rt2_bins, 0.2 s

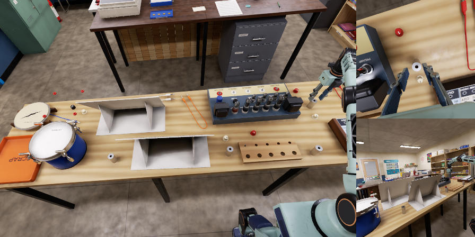R 655 -286 93, 1 -2 -100, -1 -100 2, 47. Base. Camera -17 503 945, 57 2 -82, -5 -100 -6

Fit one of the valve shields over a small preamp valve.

0 128 126 109 128 128 128 168 128 128 128
